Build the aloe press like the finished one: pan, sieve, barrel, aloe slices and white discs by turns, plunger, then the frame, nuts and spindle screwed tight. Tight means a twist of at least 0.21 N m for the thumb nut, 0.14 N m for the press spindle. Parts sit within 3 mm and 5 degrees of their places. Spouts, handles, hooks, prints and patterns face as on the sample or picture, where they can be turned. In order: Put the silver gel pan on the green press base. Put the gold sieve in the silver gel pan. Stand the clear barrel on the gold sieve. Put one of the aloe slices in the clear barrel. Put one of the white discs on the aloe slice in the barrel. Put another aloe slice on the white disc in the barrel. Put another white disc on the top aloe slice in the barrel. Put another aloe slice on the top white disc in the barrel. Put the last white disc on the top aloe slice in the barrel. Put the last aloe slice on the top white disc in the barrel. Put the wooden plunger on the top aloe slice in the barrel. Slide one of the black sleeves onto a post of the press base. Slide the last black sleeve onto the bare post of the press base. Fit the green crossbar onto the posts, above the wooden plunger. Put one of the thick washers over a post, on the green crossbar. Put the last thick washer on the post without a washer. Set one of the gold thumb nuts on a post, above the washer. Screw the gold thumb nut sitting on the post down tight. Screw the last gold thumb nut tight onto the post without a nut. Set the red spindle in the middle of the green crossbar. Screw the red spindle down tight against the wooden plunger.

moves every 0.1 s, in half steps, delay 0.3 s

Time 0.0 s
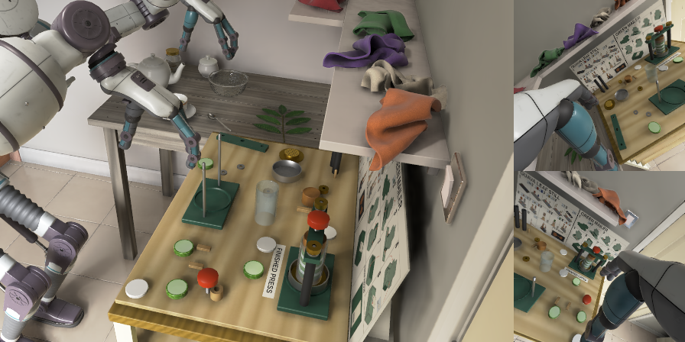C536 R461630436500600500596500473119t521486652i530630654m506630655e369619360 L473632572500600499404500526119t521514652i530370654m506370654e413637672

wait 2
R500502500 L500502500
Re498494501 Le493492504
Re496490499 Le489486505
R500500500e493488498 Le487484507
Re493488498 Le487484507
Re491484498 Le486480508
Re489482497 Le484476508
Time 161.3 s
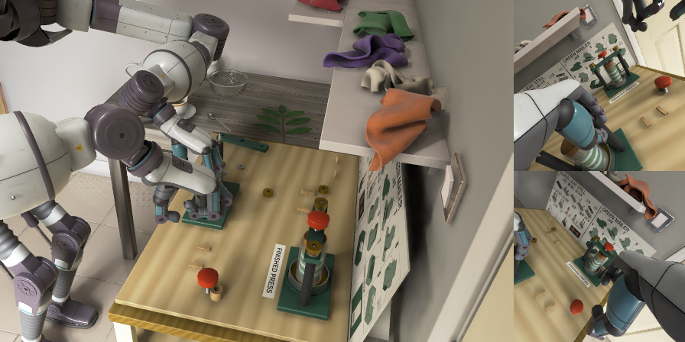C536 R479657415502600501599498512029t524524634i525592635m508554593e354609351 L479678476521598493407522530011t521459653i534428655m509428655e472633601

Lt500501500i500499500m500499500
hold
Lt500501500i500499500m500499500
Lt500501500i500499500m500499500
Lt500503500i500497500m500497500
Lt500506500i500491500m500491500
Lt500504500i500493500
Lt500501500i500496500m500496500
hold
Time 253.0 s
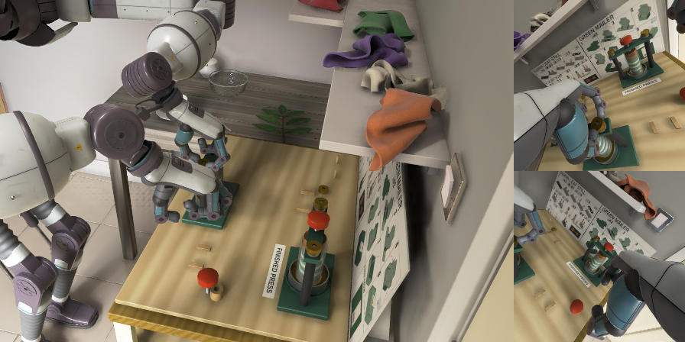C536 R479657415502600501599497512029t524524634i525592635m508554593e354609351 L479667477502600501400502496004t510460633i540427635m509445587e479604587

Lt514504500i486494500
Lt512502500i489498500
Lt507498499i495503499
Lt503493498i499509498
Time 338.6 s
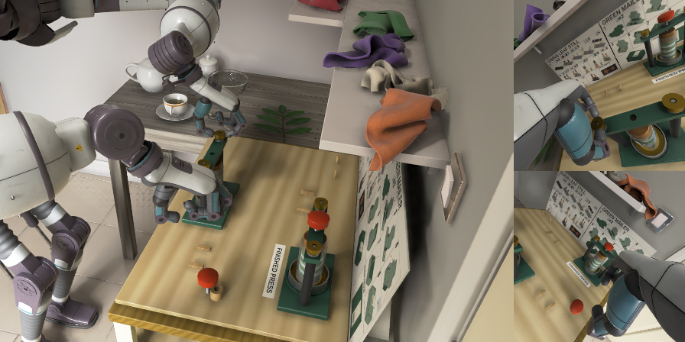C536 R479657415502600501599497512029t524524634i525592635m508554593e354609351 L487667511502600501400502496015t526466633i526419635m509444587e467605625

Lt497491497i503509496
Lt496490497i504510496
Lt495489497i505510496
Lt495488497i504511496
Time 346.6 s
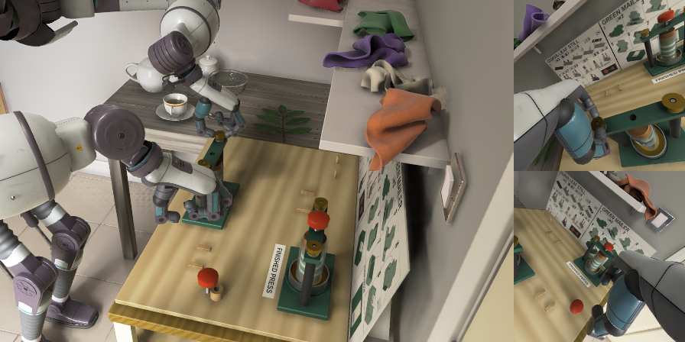C536 R479657415502600501599497512029t524524634i525592635m508554593e354609351 L487667511502600501400502496011t526464633i526421635m509444587e467605625

Lt495489497i506511496
Lt495488497i505511496
Lt497487497i503512496
Lt498487497
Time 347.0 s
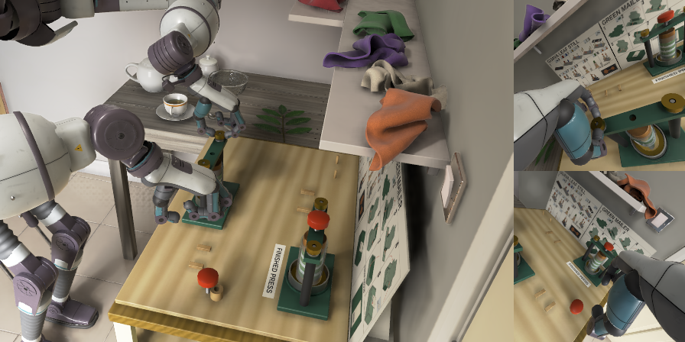C536 R479657415502600501599497512029t524524634i525592635m508554593e354609351 L487667511502600501400502496011t520464633i530422636m509444587e467605625

Li498511496
Lt496499499i502501499
Lt496502499i503498499
Lt498503500i502496500
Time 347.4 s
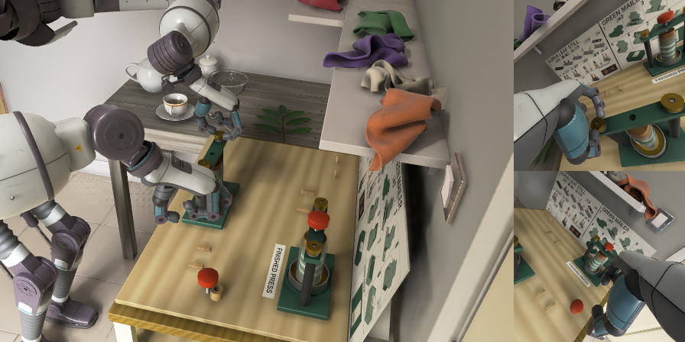C536 R479657415502600501599497512029t524524634i525592635m508554593e354609351 L487667511502600501400502496005t512460634i539426636m509444587e467605625

Lt505504500i497494500
Lt512505500i490493500
Lt516505500i486495500
Lt513502500i489498500
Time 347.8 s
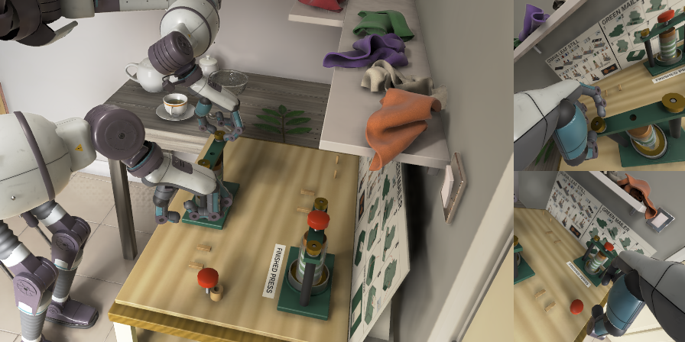C536 R479657415502600501599498512029t524524634i525592635m508554593e354609351 L487668511502600501400502496008t508462633i541424635m509444587e467605625

Lt507498499i495503499
Lt502493498i499508498
Lt501490498i501511498
Lt499491498i502509498
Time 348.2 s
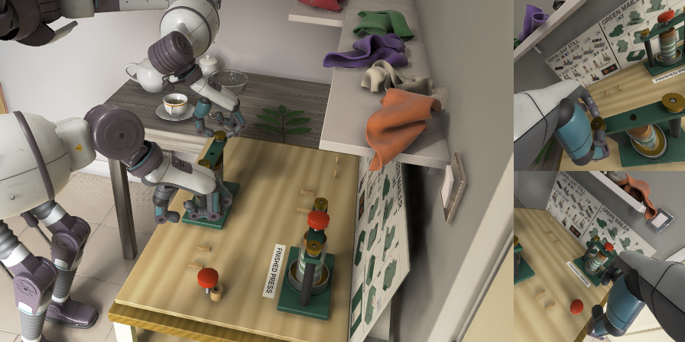C536 R479657415502600501599497512029t524524634i525592635m508554593e354609351 L487668511502600501400502496016t525467633i527418635m509444587e467605625

Lt498491498i502509497
L500502500t497491497i503509496
Lt496490497i504510496
Lt495489497i505510496
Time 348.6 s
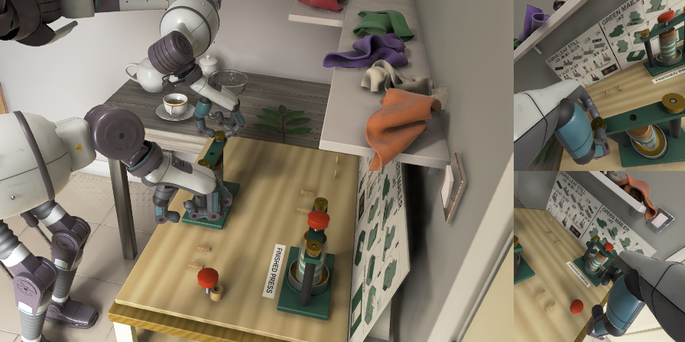C536 R479657415502600501599497512029t524524634i525592635m508554593e354609351 L487667511502600501400502496012t525464633i527421635m509444587e467605625

Lt495488497i505511496
Lt496487497i503512496
Lt497487497i501512496
Lt499487497i499511496
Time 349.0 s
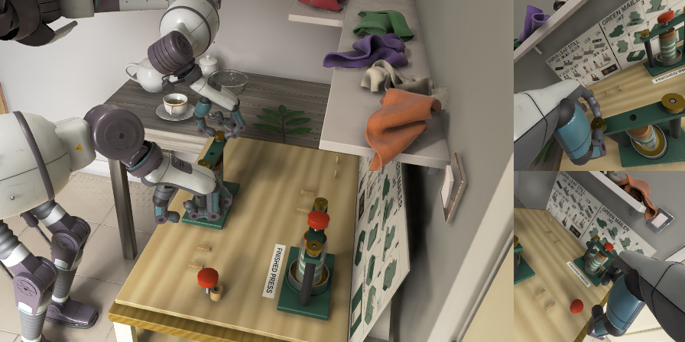C536 R479657415502600501599497512029t524524634i525592635m508554593e354609351 L487667511502600501400503496010t519463634i533422636m509444587e467605625

Lt497497499i503502499
Lt497501499i503498499
Lt497502500i502497500
Lt502504500i499495500
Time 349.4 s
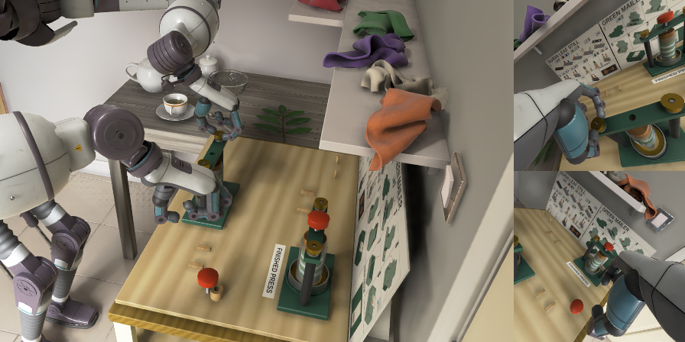C536 R479657415502600501599497512029t524524634i525592635m508554593e354609351 L487667511503600501400503496004t510460634i540427635m509444587e467605625

Lt509505500i492494500
Lt515505500i486494500
Lt515503500i487496500
Lt509499499i492501499
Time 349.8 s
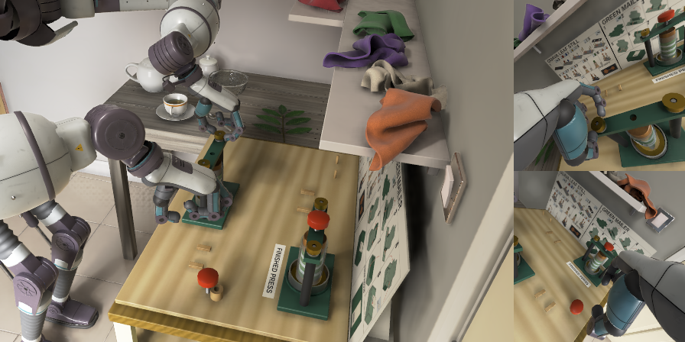C536 R479657415502600501599498512029t524524634i525592635m508554593e354609351 L487668511502600501400502496008t508462633i541423635m509444587e467605625

Lt504495498i498507498
Lt501491498i501511498
Lt499490498i502510498
hold
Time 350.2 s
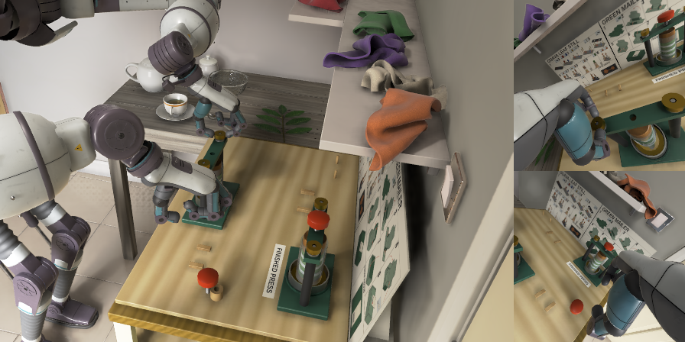C536 R479657415502600501599497512029t524524634i525592635m508554593e354609351 L487668511502600501400502496016t525467633i526418635m509444587e467605625

Lt497490497
Lt496490496i503510496
Lt495489496i505510496
Lt495488496i505511496
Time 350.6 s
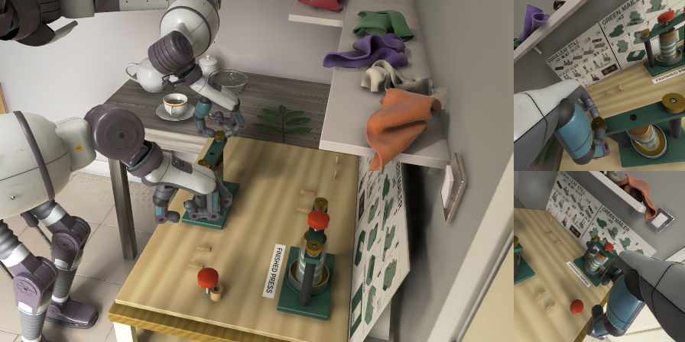C536 R479657415502600501599497512029t524524634i525592635m508554593e354609351 L487667511502600501400502496012t525465634i527421635m509444587e467605625

Lt496487497i504512496
Lt498487497i503512496
Lt499486497i501512496
Lt497496499i503504499
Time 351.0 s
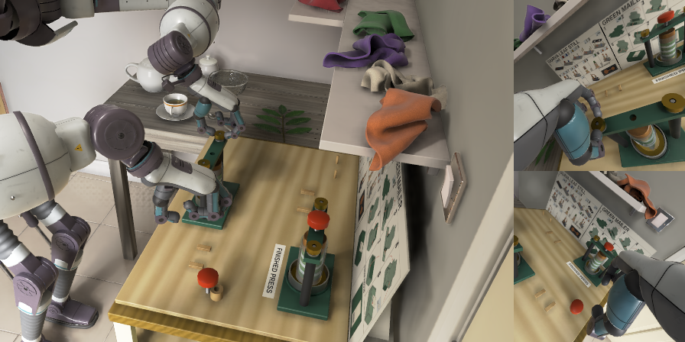C536 R479657415502600501599497512029t524524634i525592635m508554593e354609351 L487667511503600501400503496010t517464634i533422636m509444587e467605625

Lt497499500i503500500
Lt497502499i503497500
Lt500503500i501496500
Lt506504499i494494499
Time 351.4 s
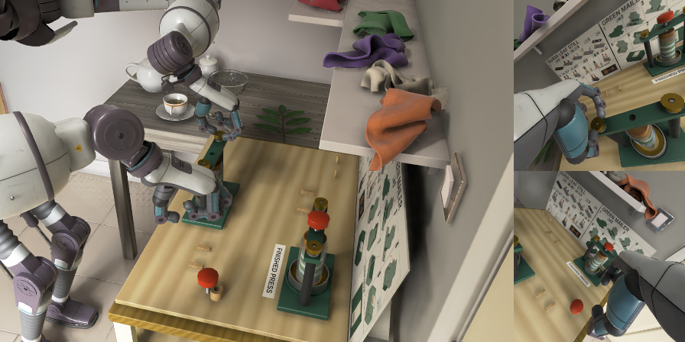C536 R479657415502600501599497512029t524524634i525592635m508554593e354609351 L487667511503600501400503496005t510460634i540427635m509444587e467605625

Lt513505500i488494500
Lt516504500i486495500
Lt512501500i491499500
Lt506497499i496504499
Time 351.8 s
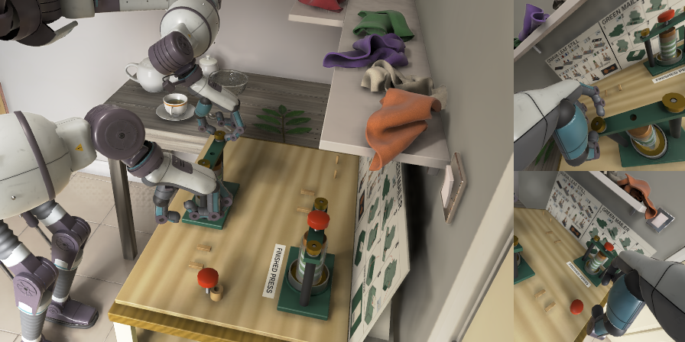C536 R479657415502600501599498512029t524524634i525592635m508554593e354609351 L487668511502600501400502496011t512464633i538421635m509444587e467605625

Lt502492498i500509498
Lt501489497i501511497
Lt498490497
Li502510497
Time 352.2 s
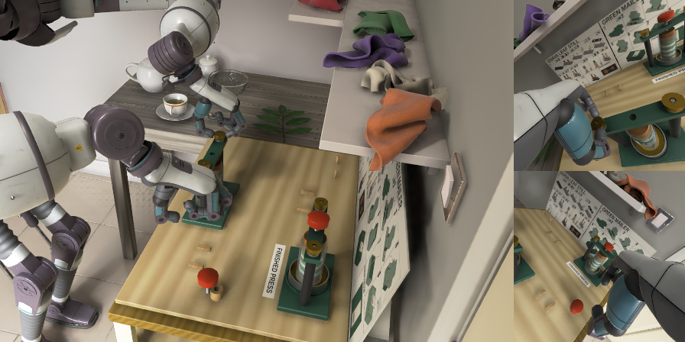C536 R479657415502600501599497512029t524524634i525592635m508554593e354609351 L487668511502600501400502496014t526466633i526419635m509444587e467605625

Lt496490497i503510497
Lt496489496i505510496
Lt495488497i505511496
Lt495487497i504512496
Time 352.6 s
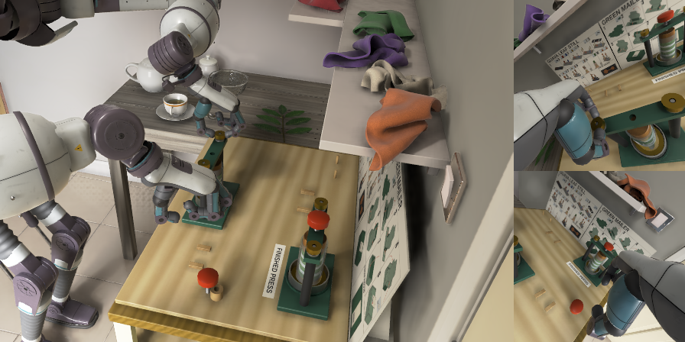C536 R479657415502600501599497512029t524524634i525592635m508554593e354609351 L487668511502600501400502496013t524465634i527421635m509444587e467605625

L500502502t497487497i503512496
Lt499487496
Lt501487496i500511496
Lt497498500i503501500
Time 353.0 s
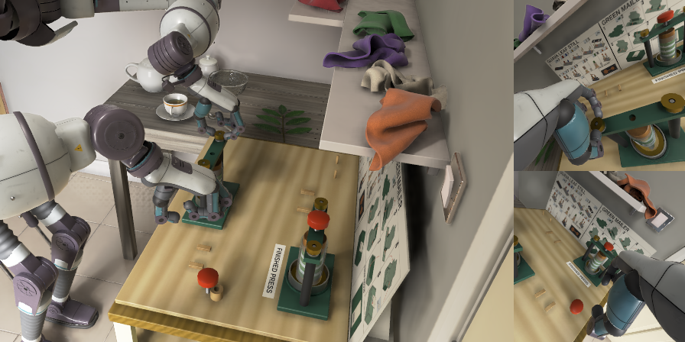C536 R479657415502600501599498512029t524524634i525592635m508554593e354609351 L487668511502600501400502496008t515463634i535424635m509444587e467605625

Lt496501500i503497500
Lt497503500
Lt503504499i497495500
Lt511505499i491494500
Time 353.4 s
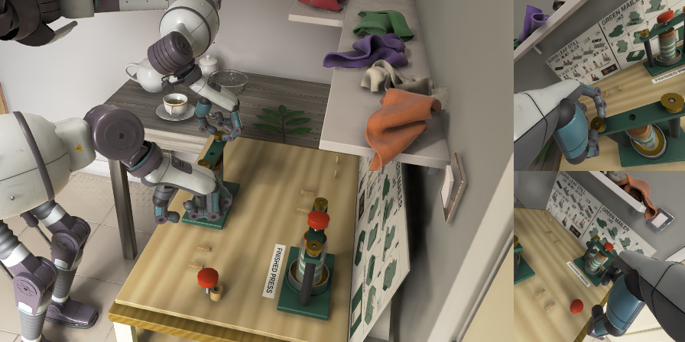C536 R479657415502600501599497512029t524524634i525592635m508554593e354609351 L487668511502600501400502496004t510460634i541427635m509444587e467605625

Lt516505500i486494500
Lt513503500i488497500
Lt508499499i494502499
Lt503494498i499508498
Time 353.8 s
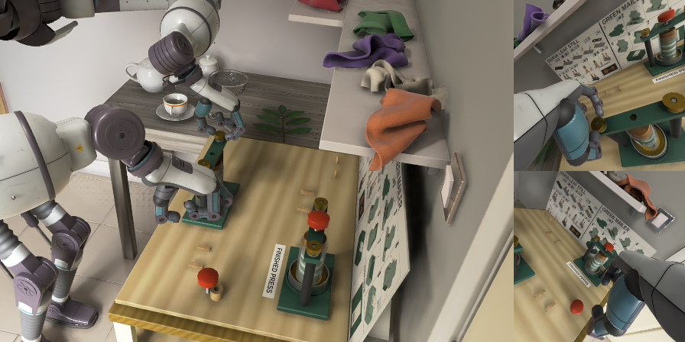C536 R479657415502600501599498512029t524524634i525592635m508554593e354609351 L487668511502600501400502496013t516465633i535420635m509444587e467605625

Lt501490498i501511498
Lt499490498i502510497
Lt498490498
Lt497490497i502509496
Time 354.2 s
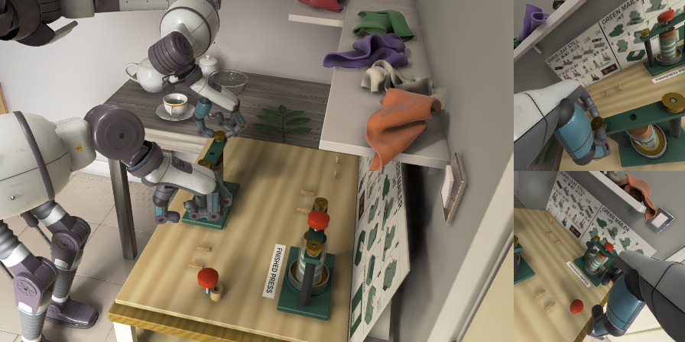C536 R479657415502600501599497512029t524524634i525592635m508554593e354609351 L487668511502600501400502496014t526466632i526420635m509444587e467605625

Lt497490497i503510496
Lt497489497i505510496
Lt496489497i505511496
Lt497488497i504511496
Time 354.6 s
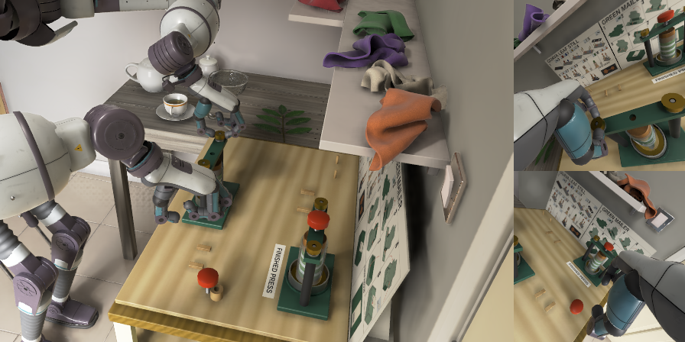C536 R479657415502600501599497512029t524524634i525592635m508554593e354609351 L487668511502600501400502496011t522464633i527421635m509444587e467605625

Lt498487497i502511496
Lt499487497i500511496
Lt497497500i503502500
Lt496501500i503499500
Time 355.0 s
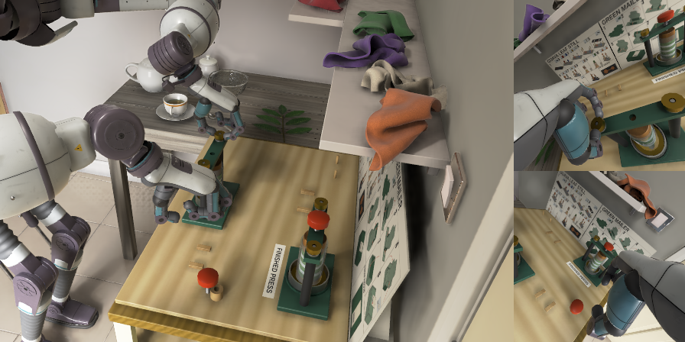C536 R479657415502600501599497512029t524524634i525592635m508554593e354609351 L487668511502600501400502496007t514462633i537424635m509444587e467605625

Lt496502499i502497500
Lt500504499i500496499
Lt508505500i494494500
Lt514505500i487493500
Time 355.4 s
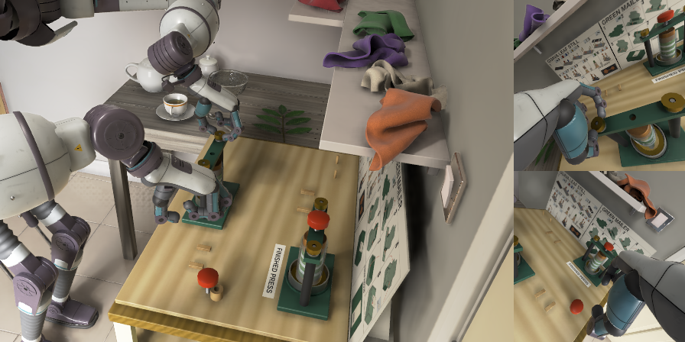C536 R479657415502600501599497512029t524524634i525592635m508554593e354609351 L487668511502600501400502496005t509460634i541426635m509444587e467605625

Lt516504500i486495500
Lt511501500i491500500
Lt505496499i497506499
Lt501491498i501510498
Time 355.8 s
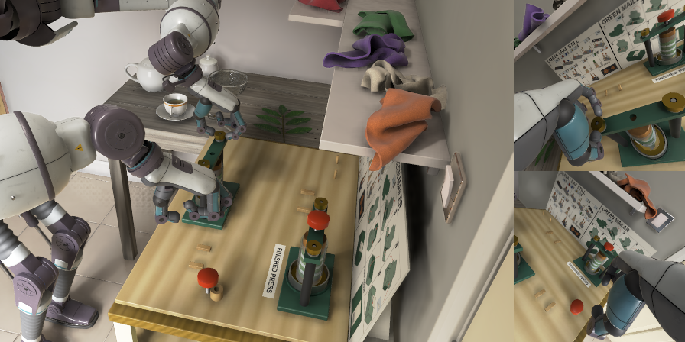C536 R479657415502600501599498512029t524524634i525592635m508554593e354609351 L487668511502600501400502496015t518466633i532418635m509444587e467605625

Lt500490497i501510497
Lt498491497i502509497
Lt497491497
Lt496491497i504509497
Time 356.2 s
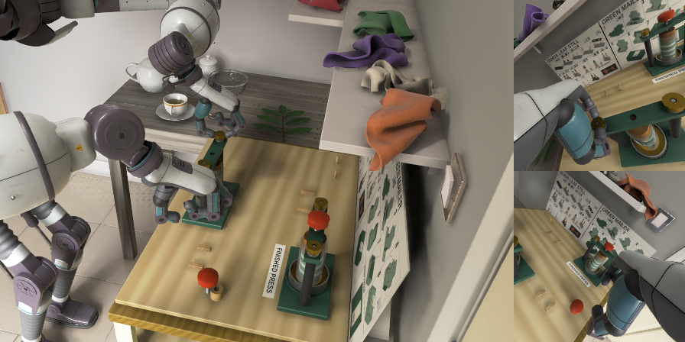C536 R479657415502600501599498512029t524524634i525592635m508554593e354609351 L487668511502600501400502496012t526465633i526421635m509444587e467605625

Lt495490497i504510496
Lt495489497i505510496
Lt495488497i504511496
Lt496487497i503512496
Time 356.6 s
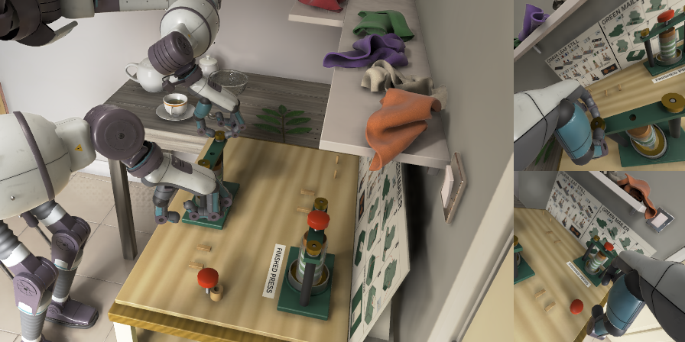C536 R479657415502600501599498512029t524524634i525592635m508554593e354609351 L487668511502600501400502496011t522464633i529422635m509444587e467605625

Lt497487497i501512496
hold
Lt496499500i503500500
Lt496502499i503497500
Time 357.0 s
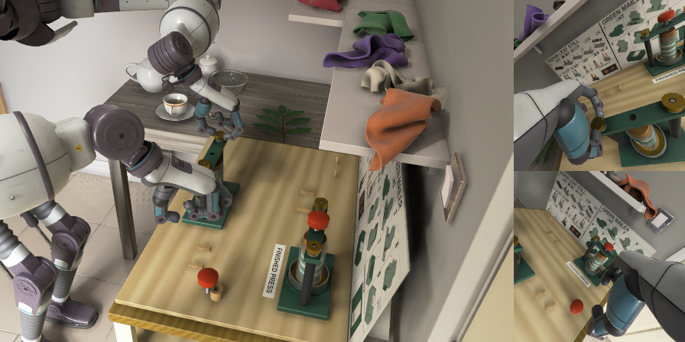C536 R479657415502600501599497512029t524524634i525592635m508554593e354609351 L487668511502600501400502496007t514461634i538425635m509444587e467605625

Lt497503499i502496500
Lt504504500i496494500
Lt512505500i490493500
Lt516505500i486494500
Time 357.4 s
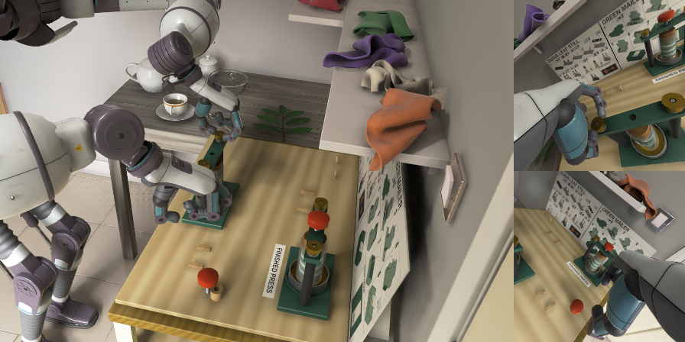C536 R479657415502600501599498512029t524524634i525592635m508554593e354609351 L487668511502600501400502496006t508461633i542425635m509444587e467605625

Lt513502500i489498500
Lt507497499i495504499
Lt502493498i499509498
Lt501490497i501511497
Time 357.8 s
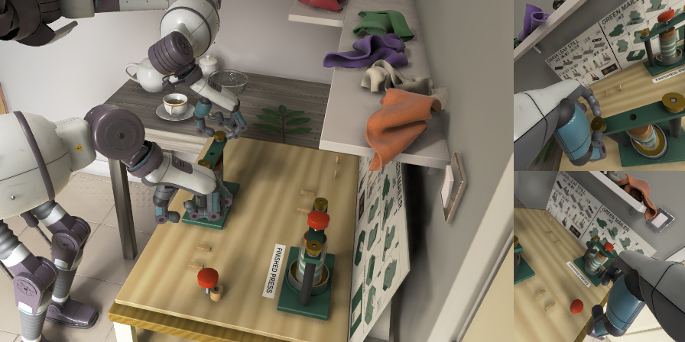C536 R479657415502600501599498512029t524524634i525592635m508554593e354609351 L487668511502600501400502496016t522467633i529417635m509444587e467605625

Lt498491497
Li502509497
Lt496491497i503509496
L500502500t495490497i504510496
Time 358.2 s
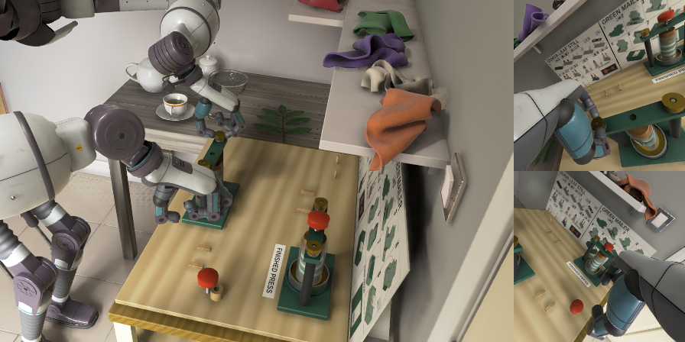C536 R479657415502600501599498512029t524524634i525592635m508554593e354609351 L487668511502600501400502496012t526465633i526422635m509444587e467605625

Lt494489497i505510496
Lt494488497i505511496
Lt495487497i504512496
Lt496487497i502512496
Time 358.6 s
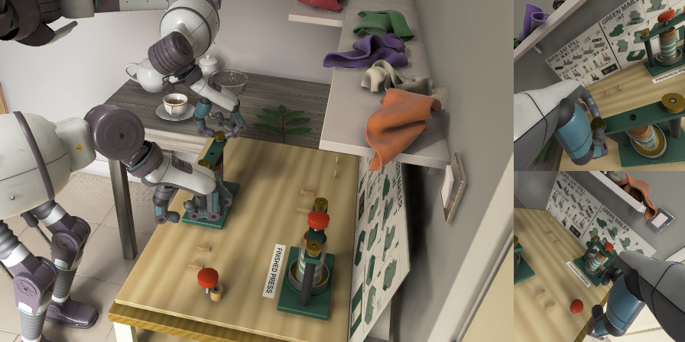C536 R479657415502600501599497512029t524524634i525592635m508554593e354609351 L487668511502600501400502496011t522464633i529422635m509444587e467605625

Lt498487497
Lt499490498i498508497
Lt496495498i500503498
L503502503t494500499i503499500
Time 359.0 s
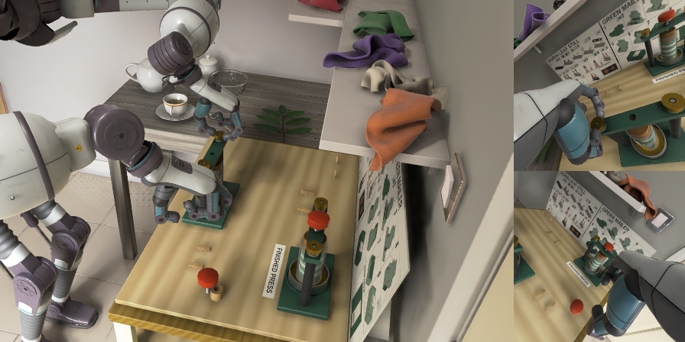C536 R479657415502600501599497512029t524524634i525592635m508554593e354609351 L487668511502600501400502495007t515461634i539425635m509444587e467605625

Lt495501499i503497500
Lt501503499i499495500
Lt509504500i492493500
Lt513505500i487494500
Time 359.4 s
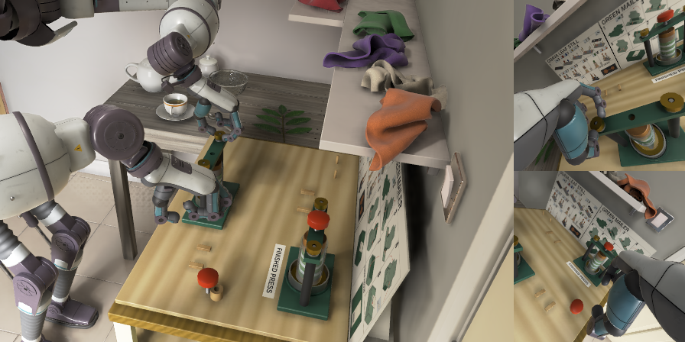C536 R479657415502600501599497512029t524524634i525592635m508554593e354609351 L487668511502600501400502496006t509461634i541426635m509444587e467605625

Lt501500500i499500500
Lt499500500i501500500m500501501
Lt505502500i493497500m500501505
Lt509503500m500501505
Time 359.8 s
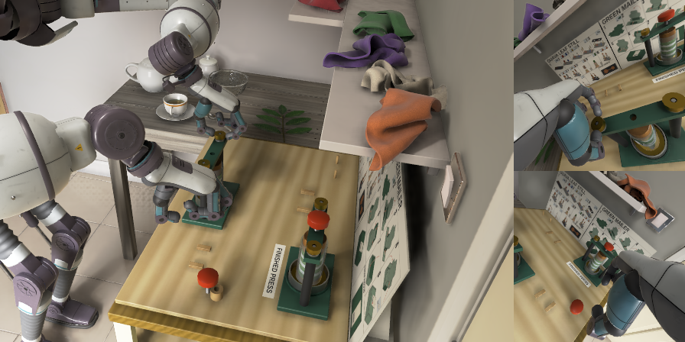C536 R479657415502600501599498512029t524524634i525592635m508554593e354609351 L487668511502600501400502496014t517465633i534418635m509444587e467605625

Lt506497500i493502500
Lt502495500i498505500
Lt501500500i500505500
Lt501500499i500501499
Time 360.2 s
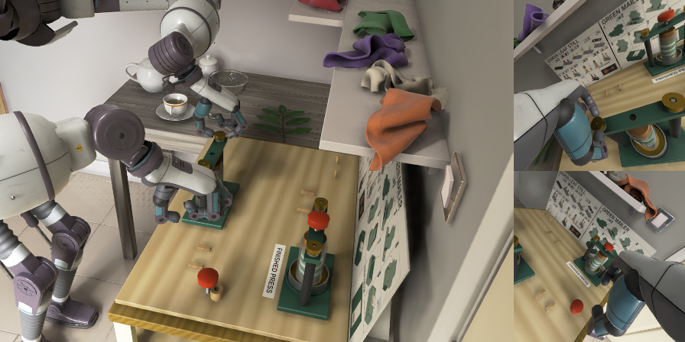C536 R479657415502600501599498512029t524524634i525592635m508554593e354609351 L487668511502600501400502496017t523467633i526416635m509445592e467605625

Lt501493497i501507497m500500498
Lt502486494i502512494m500501496
L500500500500502500500t502487495i502511495
L500498500500514500500t502487495i502511495m500500496
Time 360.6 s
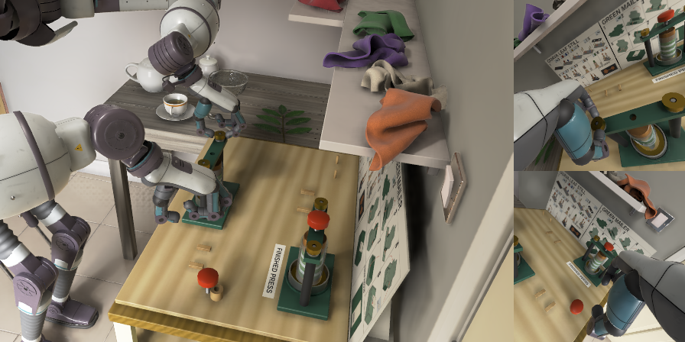C536 R479657415502600501599498512029t524524634i525592635m508554593e354609351 L487668511502600501400502496014t524466633i526419635m509445592e467605625

L500498498500524500500t502486495i502512495m500500496
L502498498498528500500t502485494i503513494m500500496
L502498498498530500500t501485494i503515493m500500496
L502498498500530500500t501484493i503515492m500500496e483490533
